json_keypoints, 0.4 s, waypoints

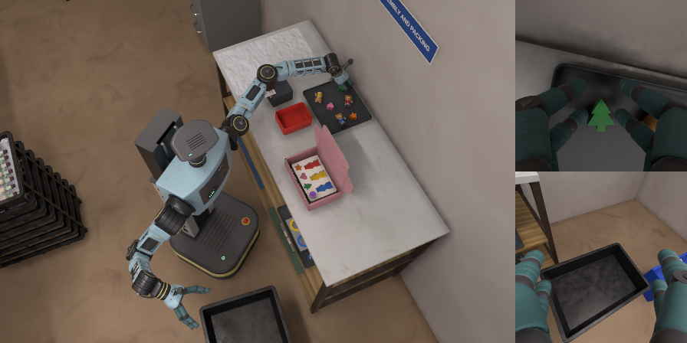R 317 -443 937, 84 13 -53, 27 -94 20, 112, tips 19 -66 131, 19 66 131, -19 66 131, -19 -66 131. L 341 810 835, 28 35 -89, 89 -44 10, 31, tips 19 25 130, 19 -22 130, -19 -22 130, -19 23 130. Base. Camera 668 -530 2519, -25 38 -89, 87 49 -3
{"right": {"points": [217.0, -459.3, 1000.5, 299.4, -381.5, 923.8, 335.4, -505.5, 949.6], "thumb": [18.6, -65.8, 131.2], "index": [18.6, 65.7, 131.2], "middle": [-18.6, 65.7, 131.2], "ring": [-18.6, -65.7, 131.2]}, "left": {"points": [307.3, 767.9, 941.8, 363.7, 798.5, 837.2, 318.2, 821.3, 831.9], "thumb": [18.6, 25.0, 130.2], "index": [18.6, -22.4, 130.1], "middle": [-18.6, -22.2, 130.2], "ring": [-18.6, 23.1, 130.2]}, "base": [0.0, 0.0, 0.000]}

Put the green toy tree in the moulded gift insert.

{"right": {"points": [216.9, -459.3, 1000.4, 299.4, -381.5, 923.8, 335.3, -505.5, 949.6]}, "left": {"points": [307.3, 768.0, 940.9, 364.7, 798.1, 836.5, 317.3, 821.8, 830.8], "thumb": [18.6, 24.8, 131.2], "index": [18.6, -25.2, 131.1], "middle": [-18.6, -25.0, 131.1], "ring": [-18.6, 24.7, 131.1]}, "base": [0.1, -0.2, 0.000]}
